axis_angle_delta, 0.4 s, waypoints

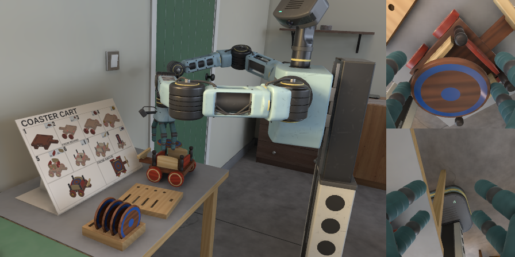R 561 -224 158, 1 -1 -100, -30 -95 0, 47, tips 19 -32 131, 19 32 131, -19 31 131, -19 -31 131. L 488 84 148, 1 1 -100, 65 -76 -1, 87, tips 19 51 131, 19 -51 131, -19 -51 131, -19 52 131. Base. Camera 91 1117 533, 26 -92 -28, -96 -28 5

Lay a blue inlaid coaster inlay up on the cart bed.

right position: 0.0 0.0 0.0; gripper: 4.7; index: 0.0 0.0 0.0; middle: 0.0 0.0 0.0; ring: 0.0 0.0 0.0
left position: -0.9 -2.3 -0.6; rotation: -0.22 0.04 0.97 3.6; gripper: 8.7; index: 0.0 -0.1 0.0; middle: 0.0 0.4 0.0; ring: 0.0 -0.6 0.0
base: 0.0 0.0 0.0
